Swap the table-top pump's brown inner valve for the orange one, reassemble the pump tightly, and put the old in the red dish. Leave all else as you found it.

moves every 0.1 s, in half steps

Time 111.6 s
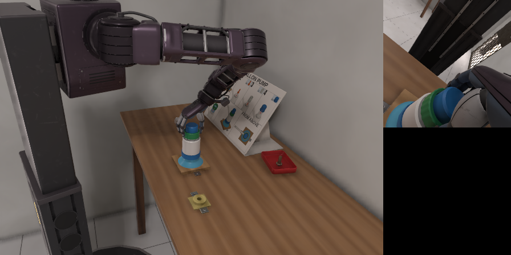C527 R504626478501600500403501477048t511508605i518570605m503569605r489563603l477565592e536544437

R498500500500618500500t504514499i499490500m501495500
R500500500502618500500e515502402
R500500498502614500500e510504404
R500500498502594502500
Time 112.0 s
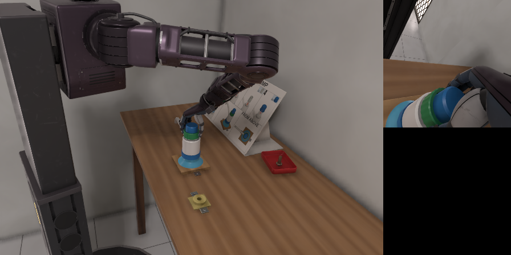C527 R504626478501600500414501551049t513509605i517571606m503570606r489563603l477565592e539544418

R498500498500572502500e502484465
R498502500500558500500
R498502498500552500500
R493500497500554502500
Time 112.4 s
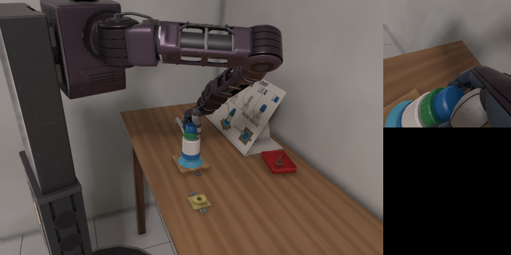C527 R504626478501600500439500579048t514509605i517571606m503569606r489563603l477565592e539539416

R493500497498564502500e488588406
R497500497500576500500
R499500496500586498500
R498502498500596498500
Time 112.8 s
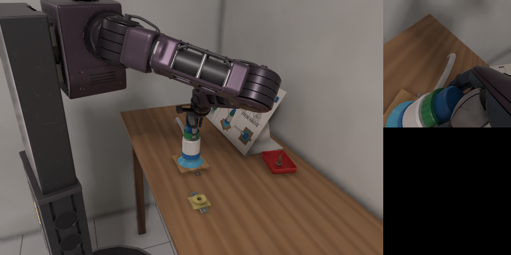C527 R504626477500600499485501599049t512509605i517571606m503570606r489563603l477565592e536556400

R498500500500590500500
R498498500502570500500
R498500500502540500500
R498500498500518500500
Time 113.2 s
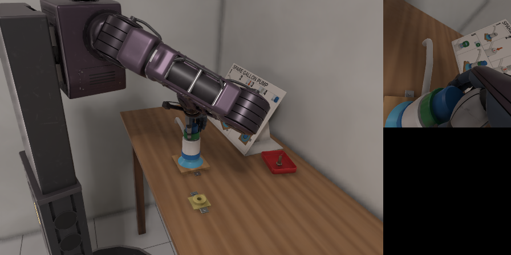C527 R504626477500600500525500597048t514509605i517571606m503569606r489563603l477565592e531568397

R496500499500506500500
R496500501
hold
Rt501509499i499492499m501496499
R496500501500498500500t500503500i500497500m500498500
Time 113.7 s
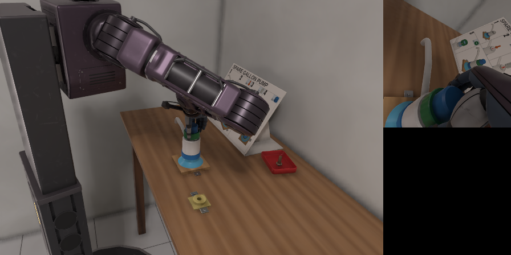C527 R504626477500600500527500596049t514509605i517571606m503570606r489563603l477565592e530569397

R496500499500494500500t500499500i500501500m500501500r500501500l500501500
R496498499500484500500t500497500i500503500m500503500r500504500l500504500
R496500499498466500500t500495500i500505500m500505500r500506500l500505500
R496500501498436498500t500492500i500509500m500509500r500515500l500513498
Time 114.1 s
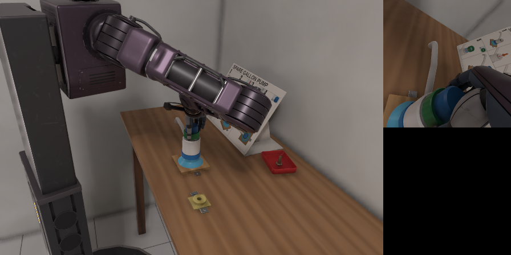C527 R503627477500600499511501599057t514505605i517575606m503574606r489568603l477569592e531567396

R498500500500412500500t499494500i501508500m500508499e531424520
R500498502500412500500i501501500m500504500r500508499
R500498502500424502500m500500499
R498498502500434500500m500498500
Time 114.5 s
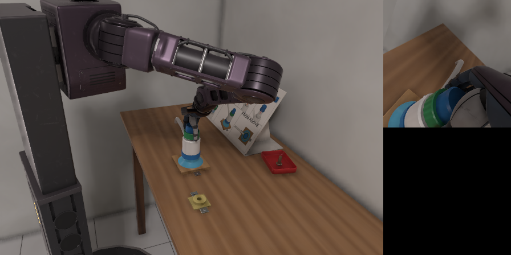C527 R503627477500600499457500590066t513500605i518578606m503579605r489578602l477579590e537552403

R500498502500436500500e516430564
R502498502500438498500e506474538
R500498500500438500500t500501500e498520511
R496500499500436502500e495544503
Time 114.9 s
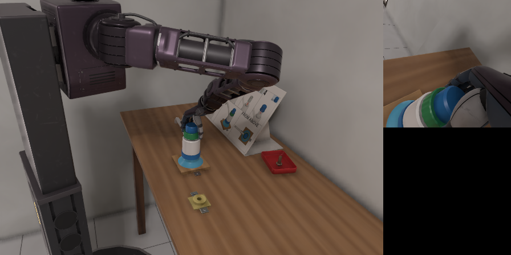C527 R504626477501600499424501565065t513500605i518578606m503578605r489578602l477579590e539546411

R496500499500424502500
R496500501500404500500
R496498501500388500500
R497498503500380500500e490506594
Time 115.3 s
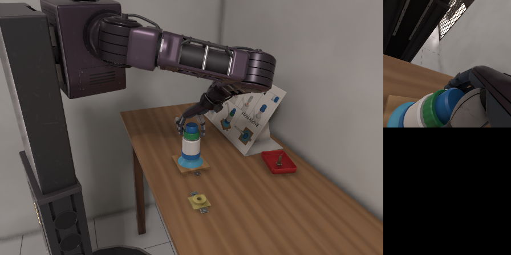C527 R504626477500600500400500506065t513501605i518578606m503578605r489578602l477579590e538552419

R498500502500380500500e486490603
R498500502500378500500e480462615
R498500500500378498500e470446623
R500498500500378498500e462438617
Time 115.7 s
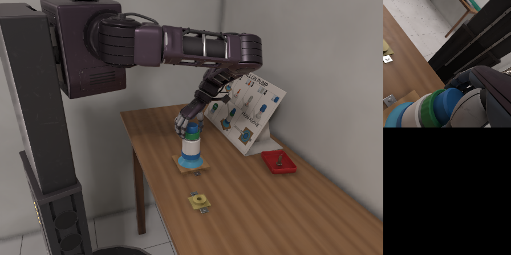C527 R503626477500600500427500432065t513501605i518578606m503578605r489578602l477579590e534547441

R500498500500380498500e459454595
R500500500500380498500e459470576
R498500500500382500500e455460575
R498500500500388500500
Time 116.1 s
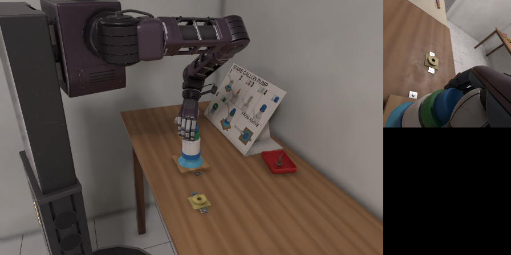C527 R504627477500600500498500400065t513501605i518578606m503578605r489578602l477579590e527539458

R498498500500406500500e465470547
R498496502500432500500
R498500500500458500500
hold
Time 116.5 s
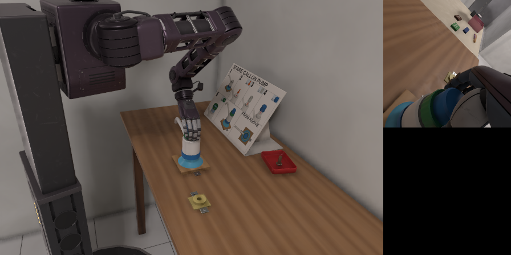C527 R504626477499600500540500408065t513501605i518578606m503578605r489578602l477579590e522535464

hold
hold
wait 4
Rt500504500i500497500m500495500r500494500l500490502
hold
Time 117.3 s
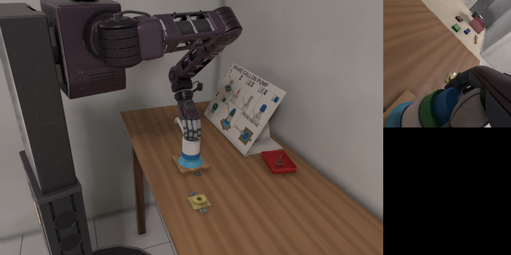C527 R504626477499600500539500408061t513502605i518576606m503576605r489576602l477574591e522535464

Rm500495500r500494500l500491501
Rt500504500i500497500m500495500r500495500l500494500
Rm500495500r500495500l500495500
Rt500504500i500497500m500495500r500495500l500494500
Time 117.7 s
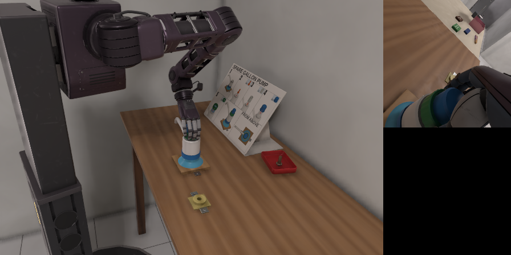C527 R504626477499600500539500408053t513506605i518573606m503570605r489569602l477565592e522535464

R498500498t500499500i500497500m500495500r500495500l500494500
Rm501500500r500495500l500495500
Ri500497500r500495500l500495500
Ri500497500m500501500r500495500l500495500
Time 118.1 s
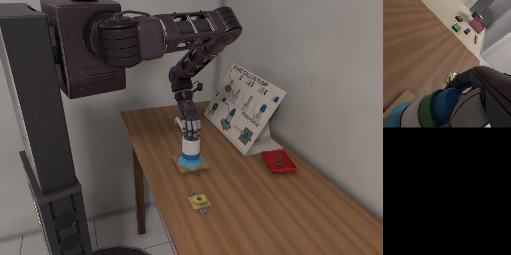C527 R504626477499600500539500408053t513504605i518570606m504570606r489563602l476558592e522535464

Ri500497500r500495500l500495500
Ri500501500r500498500l500498500
Rt500506500i500498500m500498500r500504500l501510500
Rt500511499i500496499m500497499r500504500
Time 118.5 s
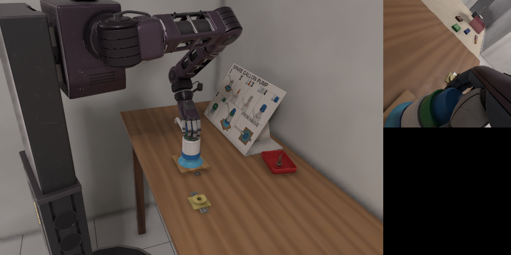C527 R504626477499600500539500408051t513505605i518570606m503569606r489563602l477560592e522535464

Rt500515499i500493499m500496499
Rt500513499r501500500
R498500500500508498500t501515499i499491499m500493499r500498500l500498500
R498498500500520498500
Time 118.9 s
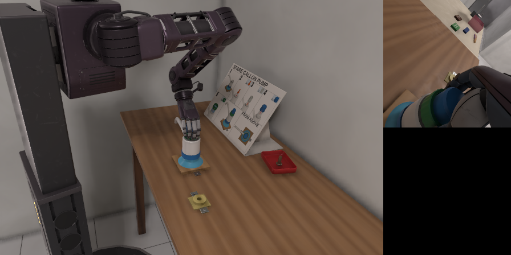C527 R504627477500600500537500407049t513507604i518569605m503568605r490563602l477564592e522535464

R498498498500546500500
R498500498500576500500r500498500e523514473
R498500498500600500500
R498500498500612500500e533516454
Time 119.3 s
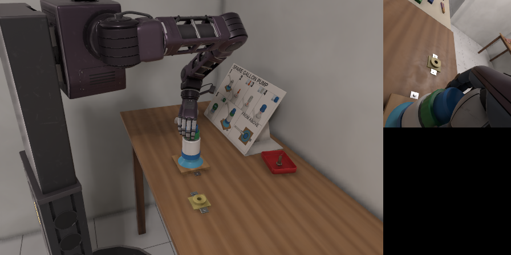C527 R504627477500600500485500401049t513507604i518569605m503568605r489562602l477563592e525538460

R498500498500616500500
R498500498500618500500
R496500499500618500500
R496500499500618500500e540524403
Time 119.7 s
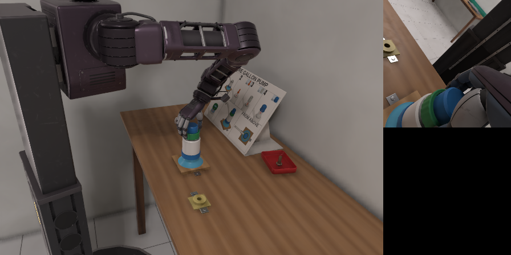C527 R503627477500600500419500441049t513507604i518568605m503568605r489562602l477563592e533541446

R498500498500616500500e536526394
R498500498500618500500
R498500498500618498500
R498500498500620498500
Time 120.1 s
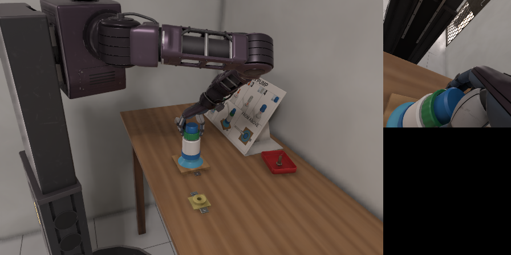C527 R503627477501600499401501516049t512507604i517569605m503568605r489562602l477563592e538545427

R498500498500608500500e509502410
R498500498502588500500e504508425
R498500498502572500500
R498500498502564500500e502480479
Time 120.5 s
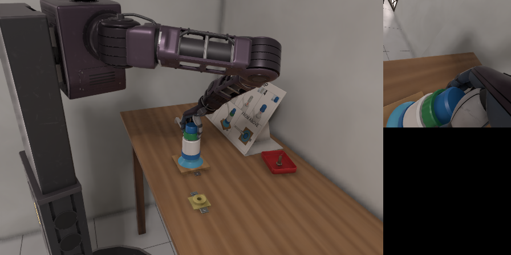C527 R503627477500600499427501568049t512508605i517569605m503569605r489562602l477563592e539544414

R496500499500560500500e500498471
R494500499500558500500e492542446
R496500499500558500500
R496500499502562500500
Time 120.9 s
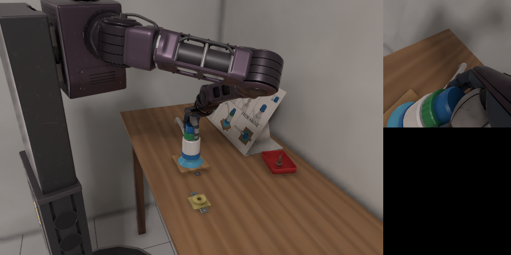C527 R503627478499600499459500591049t512508605i517569605m503569605r489562602l477563592e538549406

R496500499500574498500
R496500499500588498500t503514499r500497499
R498500498502582498500
R498498498503562497500
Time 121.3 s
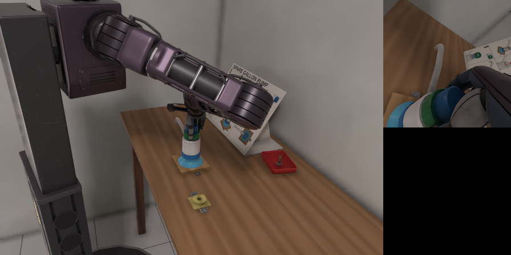C527 R503627478499600500510500600049t513508605i517570605m503569605r489562602l477563592e532565397

R496498499502534498500
hold
hold
hold
Rt500508500i500494500m500496500r500499500
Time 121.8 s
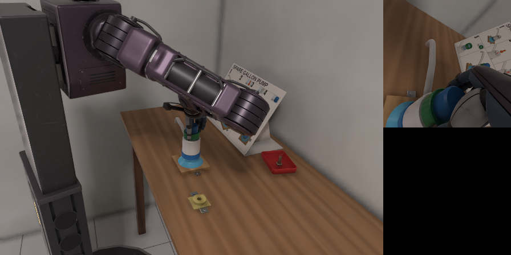C527 R504627478500600500520500598049t514508605i517570605m503569605r489562602l477563592e530569396

R496498499500494500500t500501500i500499500m500499500r500499500
R496498499500482500500t500498500i500502500m500502500r500502500l500502500
R496500499500466500500t500496500i500503500m500504500r500504500l500504500
R494500499500436498500t500492500i500507500m500508500r500512500l500509500e523448511
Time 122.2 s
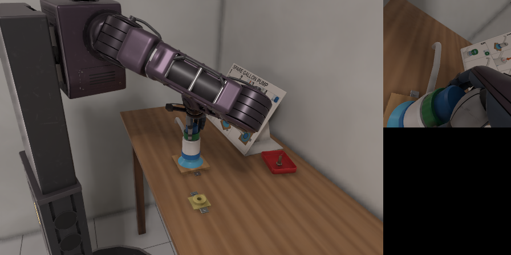C527 R503627477499600499506501600055t514505605i518573605m503573606r489565602l477566592e531566396

R494500499500414500500t499493500i500508500m501508500r500516500l500515498
R497498503502412500500t499496500r501512500l500512498
R499496504502426500500i500501500m501501500
R498498502500436500500t499501500
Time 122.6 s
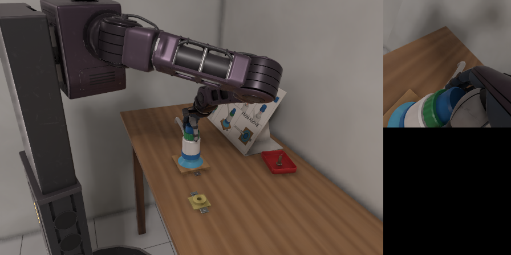C527 R503627477500600500453500588067t513499605i518580605m504579606r490579602l477580590e537552403

R500498500498438500500e515436566
R500500502500436498500i500499500e505482540
R498498500500432500500
R496498499500426502500
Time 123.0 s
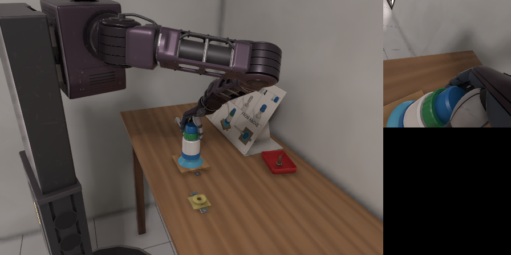C527 R504627477501600499421501561065t513500605i518578605m504578606r490579602l477580590e539546412

R496498499500412502500
R496500501500396500500
R496500501500384500500
R498498500500382500500e487500597
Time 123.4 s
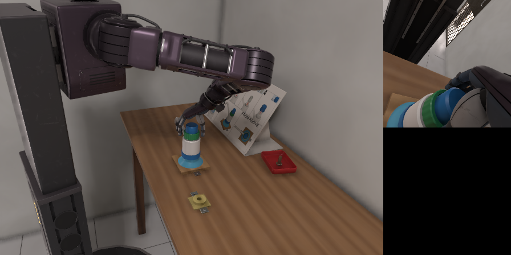C527 R503627477500600500400500496065t513500605i518578605m504578606r490579602l477580590e538552422

R498498500500380500500e482484604
R498498500500380498500e474462616
R498500500500382498500e466450616
R500500502500382498500e456440616
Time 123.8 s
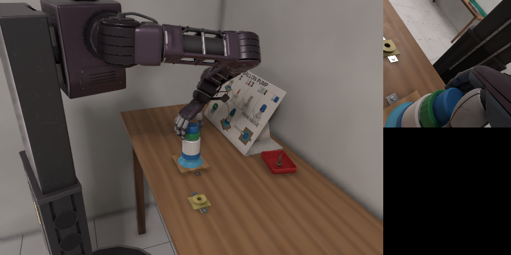C527 R503627477500600500433500426065t513500605i518578605m504578606r490579602l477580590e534547443

R500500500500382498500e454454598
R500498500500382498500
R498498500500386500500e465478555
R498498502500392500500e464474551
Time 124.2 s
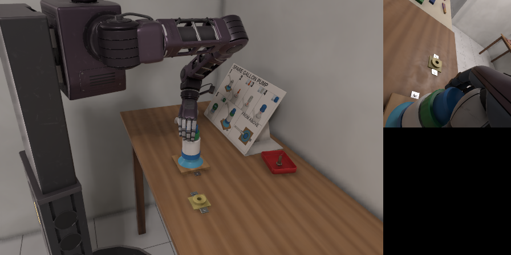C527 R504627477500600500505500400065t513500605i518578605m504578606r490579602l477580590e526539459

R498500500500414500500
R496500501500440500500e472470533
R498502500500470500500
R498498500
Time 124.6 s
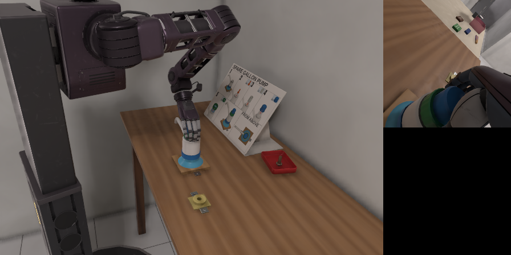C527 R504627478500600500540500409065t513500605i518578605m504578606r490579602l477580590e521535466

hold
R498498498500500500500
hold
R498500500t500504500i500495500m500496500r500495500l500496502
hold
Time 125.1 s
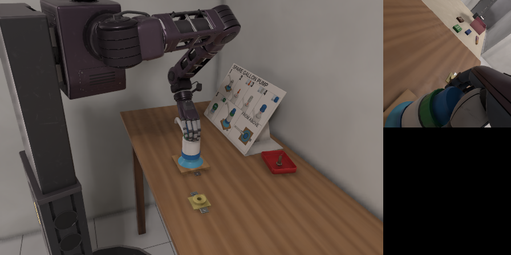C527 R504627477500600500541500409061t513502605i517576605m504576606r490576602l477578591e521534466

Rt500504500i500495500m500496500r500495500l500496501
Rt500504500i500495500m500495500r500495500l500494501
Rt500504500i500495500m500495500r500495500l500494500
Rt500504500i500495500m500495500r500495500l500495500
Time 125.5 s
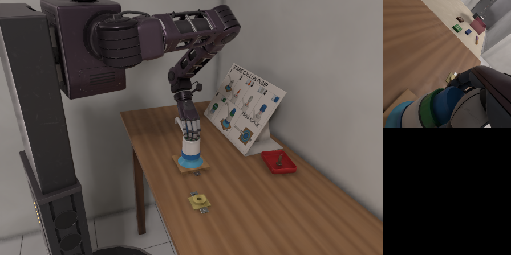C527 R504627477500600500541500409052t513506605i517571605m504571606r490570602l477570592e521534466

Rt500504500i501500500m500495500r500495500l500496500
Rt500499500m500495500r500495500l500495500
Rt500503500i500498500m500499499l500498500
Rt500509500i499494500m500498499l500499500
Rt501515499i499492500m500497499
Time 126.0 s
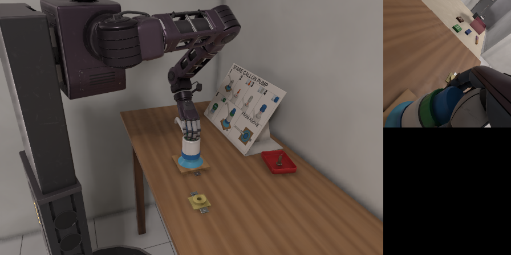C527 R504627477500600500541500409050t513507605i518570605m504569605r490565602l477566592e521534466

Rm500496499
R498500500500506500500i500492499m500495499r500499500l500499500
R500500498500518500500t500513499
R500500498500540500500
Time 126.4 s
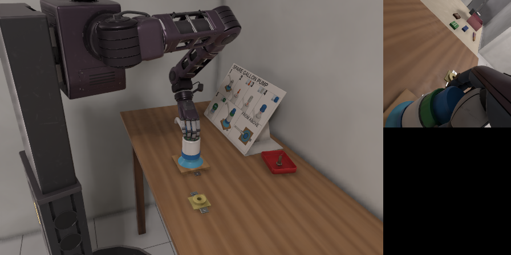C527 R504627477500600500534500406049t512508605i518570605m504569605r490564602l477565592e521535465

R498500498500570498500e521512475
R498500498500596498500
R498500498500610500500e533516456
R498500498500616500500
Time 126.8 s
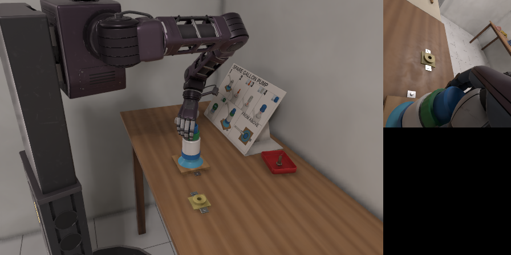C527 R504627477500600500471500404049t511508605i518569605m504569605r490564602l477565592e526538459

R498498498500618500500t503514499e541512434
R498498498500620500500
R498500498500618500500e544530402
R498500498500618500500
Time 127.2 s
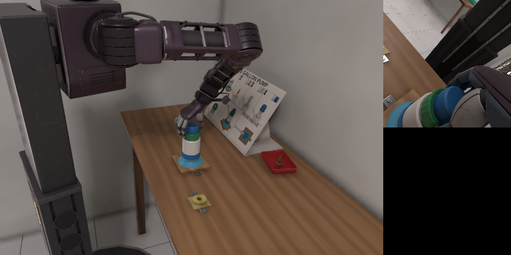C527 R503627478501600499411500454049t511508605i518570605m503569605r490564602l477565592e534542444

R497500497502618500500e534526386
R497500497502618500500
R498500498500620500500
R496498499500612502500e510502408
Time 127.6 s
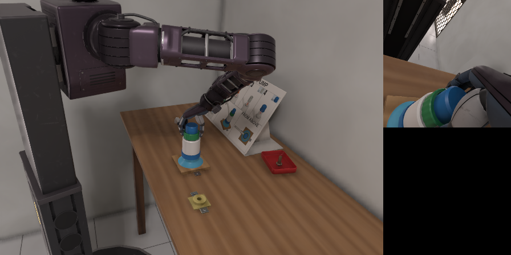C527 R504627477500600499405501531049t511508605i518570605m503570605r490564602l477565592e539544424

R496498499502590500500t505513499e504508425
R496500499502572500500
R496500499500562498500
R496500499500558500500e503470493
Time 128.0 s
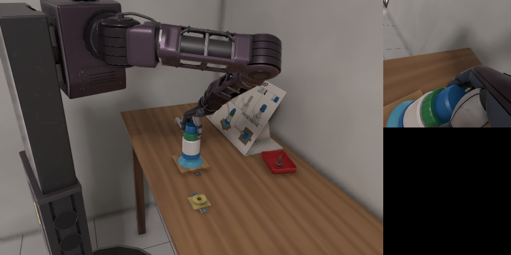C527 R504627478500600499431501572049t512509605i518571605m503570605r490564602l477565592e539543415

R493498497500552502500e500502471
R491498498502550502500
R493498497502550500500
R494498499502550498500
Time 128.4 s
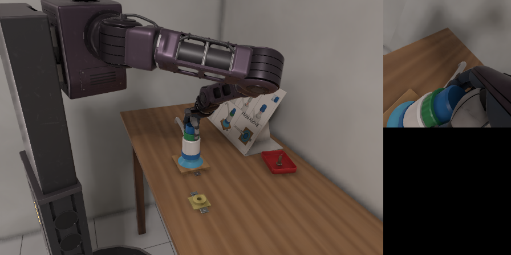C527 R504627477499600500459500591049t512509605i518571605m503570605r490564602l477565592e538548406

R494500499500562498500
R494500499500584498500
R496498501502586500500
R496498501502568500500
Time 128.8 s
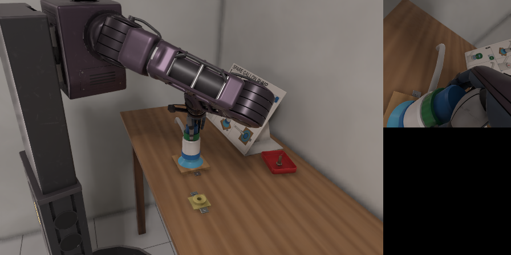C527 R504627477499600499508501600049t513509605i518571605m503570605r490564602l477565592e533564397

R496498501502538498500
R496498501502516498500
hold
hold
R494498501t501509500i500493500m500496500
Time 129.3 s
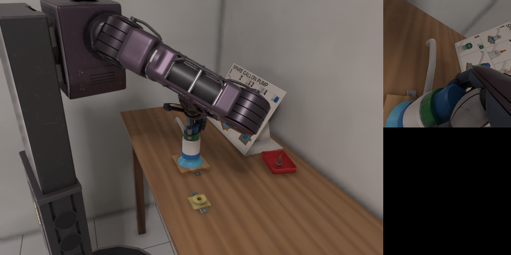C527 R504627477500600500520500598049t513509605i518571605m503570605r490564602l477565592e531568396

R494498501500496500500t500502500i500498500m500499500
R494498501500484500500t500499500i500501500m500501500r500501500l500501500
R496498501500468500500t501497500i500503500m500503500r500504500l500504500
R494500499500440500500t501494500i500505500m500505500r500507500l500506500
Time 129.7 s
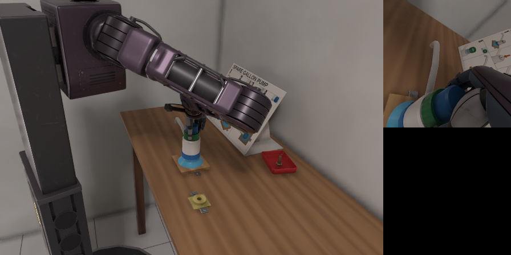C527 R503627477499600500510500599053t513507605i518573605m503572605r490565602l477567592e531566396

R496500499500418500500t500492500i500508500m500508500r500514500l500511499e531424528
R498498500500418500500t499494500i500504500m500506500
R501496504500430500500t499497500m500503500
R498498502500440500500l500503499
